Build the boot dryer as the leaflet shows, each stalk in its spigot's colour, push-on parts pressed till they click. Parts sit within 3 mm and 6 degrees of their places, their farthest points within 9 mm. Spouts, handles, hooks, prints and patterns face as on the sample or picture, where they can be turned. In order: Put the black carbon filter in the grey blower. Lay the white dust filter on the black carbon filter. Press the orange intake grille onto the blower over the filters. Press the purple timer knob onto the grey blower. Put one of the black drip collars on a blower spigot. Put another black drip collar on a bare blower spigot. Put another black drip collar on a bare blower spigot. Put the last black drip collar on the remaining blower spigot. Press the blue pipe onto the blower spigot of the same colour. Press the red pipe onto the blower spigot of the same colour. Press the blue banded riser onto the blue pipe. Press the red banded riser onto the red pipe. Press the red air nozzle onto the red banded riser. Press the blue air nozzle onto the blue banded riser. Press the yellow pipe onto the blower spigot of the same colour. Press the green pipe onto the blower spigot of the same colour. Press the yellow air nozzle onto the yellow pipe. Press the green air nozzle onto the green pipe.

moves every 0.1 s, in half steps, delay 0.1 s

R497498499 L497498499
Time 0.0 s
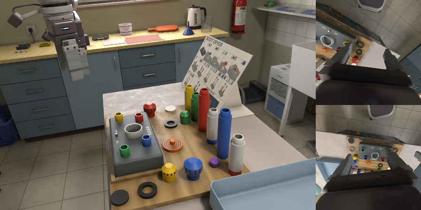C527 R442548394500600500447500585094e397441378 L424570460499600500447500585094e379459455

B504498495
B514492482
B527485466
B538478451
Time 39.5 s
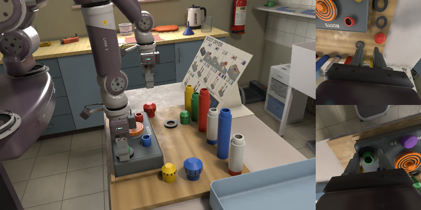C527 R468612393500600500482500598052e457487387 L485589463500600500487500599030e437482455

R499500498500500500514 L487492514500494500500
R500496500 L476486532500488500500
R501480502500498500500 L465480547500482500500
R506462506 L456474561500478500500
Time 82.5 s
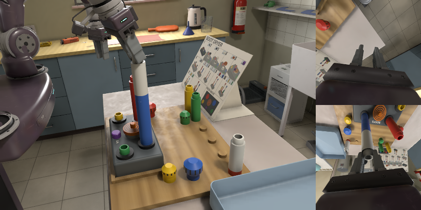C527 R484544405534592521447500585029e413459361 L433574514500600500420500560030e403468474

R499512498
R499510498
hold
hold
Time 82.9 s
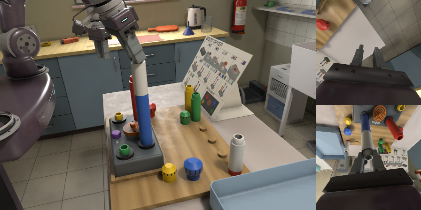C527 R484544405533592521447499585029e413460361 L433574514499600500420500560030e403468474

R499510498499500503514
hold
hold
hold
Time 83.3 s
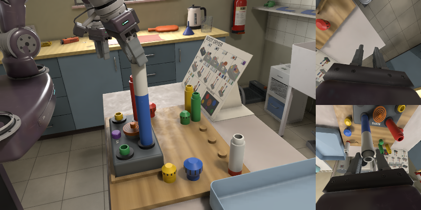C527 R484546405532592521447499585043e414460361 L433574514499600500420500560030e403468474

R496484497
R499462498
R508452498
R524458498500502500500
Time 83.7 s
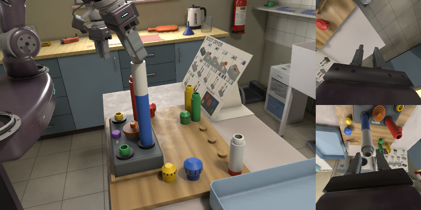C527 R484542405532592521447499585043e413459360 L433574514499600500420500560030e403468474

R549480493500504500500
R574510488500506500500
R587534483499508498500
R586552477499508498500
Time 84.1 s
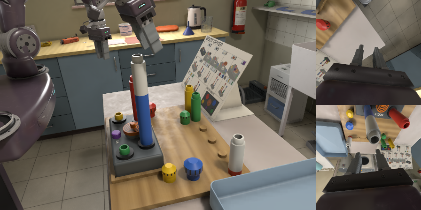C527 R497539404532593520450499587043e419460363 L433574514499600500420500560030e403468474

R578564472499506498500
R573568470499506498500
R571568471498506497500
R571570471498506497500
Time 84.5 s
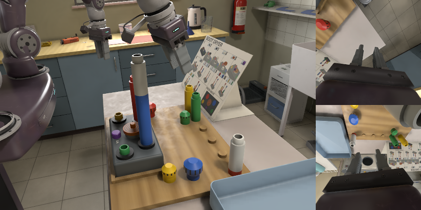C527 R514552398533593517454500589043e436466367 L433574514499600500420500560030e403468474

R570572470501508497500
R568572471501508497500
R568574471501506497500
R568574471501506497500
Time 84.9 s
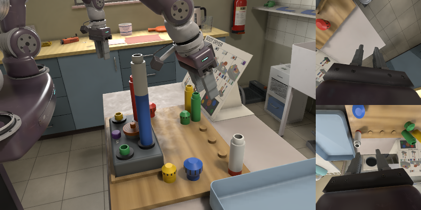C527 R530568392534593515459500591043e452476369 L433574514499600500420500560030e403468474

R567574472501506497500
R564574475499506498500
R554566478
R535554485501504497500
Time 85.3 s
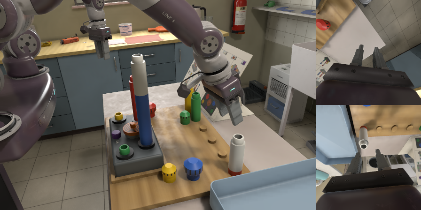C527 R545584387534593514462500593043e467491368 L433574514499600500420500560030e403468474

R516536491
R504514495
hold
hold
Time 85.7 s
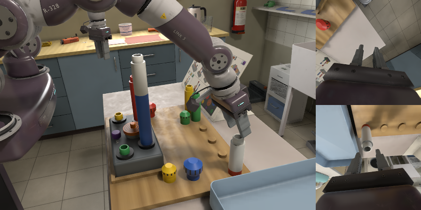C527 R549591385536592514464500593043e472499368 L433574514499600500420500560030e403468474

hold
hold
R498516497501500502500
R498534497
R498536497
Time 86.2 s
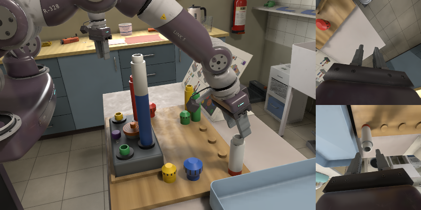C527 R549592385535593514464500593043e473500368 L433574514499600500420500560030e403468474

R497528499
R497514499
R497504499
hold
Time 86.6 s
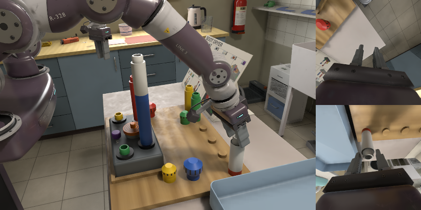C527 R549599385535593514464500593043e475503368 L433574514499600500420499560030e403468474

hold
R497498499500500500475
hold
hold
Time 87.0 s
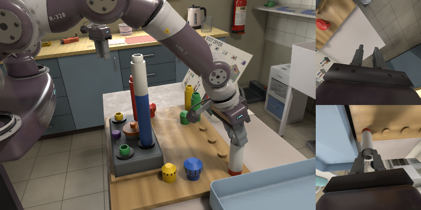C527 R549599385535593514464500593029e475504368 L433574514499600500420499560030e403468474

R499498498
R499494498
R499472498
R496448500
R478432510500496500500
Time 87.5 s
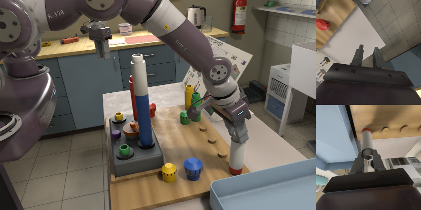C527 R549595385535593514464500593028e474502368 L433574514499600500420499560030e403468474

R461424524499492498500
R444424536497488499500
R435426544498486501500e449430515 Le501502502
R430428546498486501500
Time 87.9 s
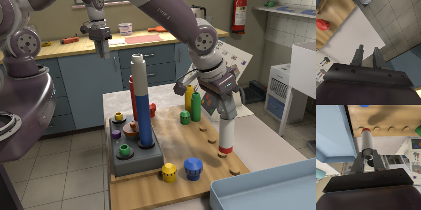C527 R542581390535592515459501591028e465489369 L433574514499600500420499560030e403468474

R428430547498486501500
R427434550498484501500
R427434550500484500500
R426436551500484500500
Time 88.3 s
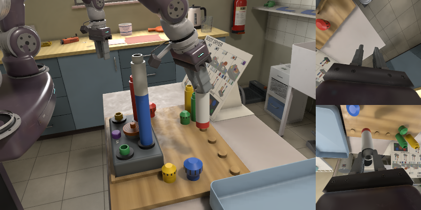C527 R524564402534592518448503585028e452475372 L433574514499600500420499560030e403468474

R425438554501484502500
R424442557501486502500
R423444559501486502500
R423446559501484502500
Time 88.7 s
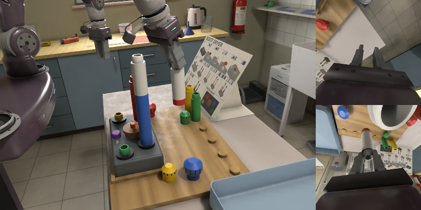C527 R510553413532592521440503580028e438467373 L433574514499600500420499560030e403468474

R423448559501484502500
R422448560502484503500
R420450561504484503500
R420456561504484503500
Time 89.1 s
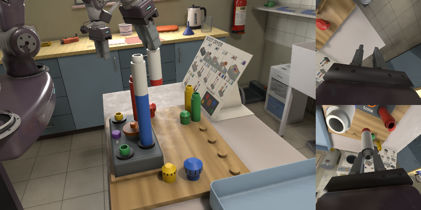C527 R491540428529592525430502572028e427462373 L433574514499600500420499560030e403468474

R423462559502484503500
R438480549501486502500
R457498533503490501500
R477502515
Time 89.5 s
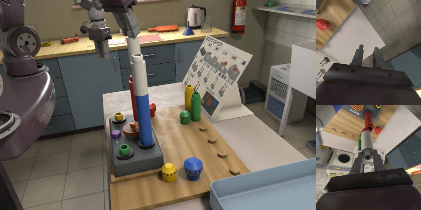C527 R477534440525592529423501564028e420461373 L433574514499600500420500560030e403468474

hold
hold
hold
R499512498499500503500
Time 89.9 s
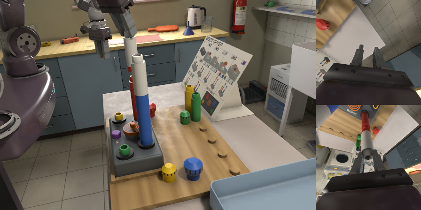C527 R475535441524592530422500563028e420461373 L433574514499600500420500560030e403468474

R499526498
R498528497
R498522497
R498518497
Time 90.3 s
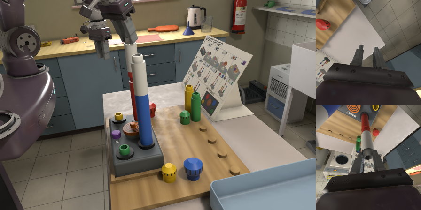C527 R475539441523593529422499563028e421461375 L433574514499600500420500560030e403468474

R498518497
R498518497
R499518498
R501518497
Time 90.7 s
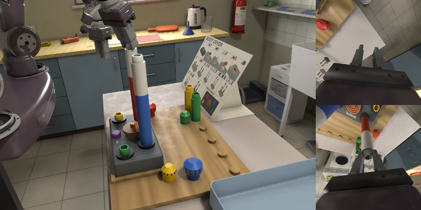C527 R475544441523593530423499563028e422462376 L433574514499600500420500560030e403468474

R501526497
R499526498
hold
R501520497
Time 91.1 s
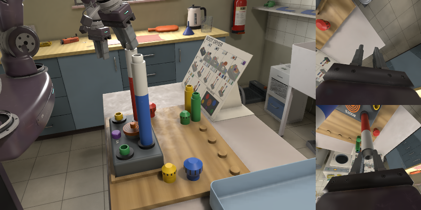C527 R475544441525592531423500564028e422462376 L433574514500600500420500560030e403468474

R498512497
hold
hold
R498510497
hold
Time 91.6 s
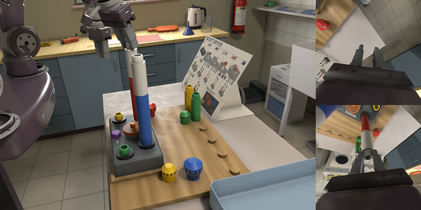C527 R475544441524592530423500563028e422462376 L433574514499600500420500560030e403468474

R499510498497500504539
hold
hold
hold
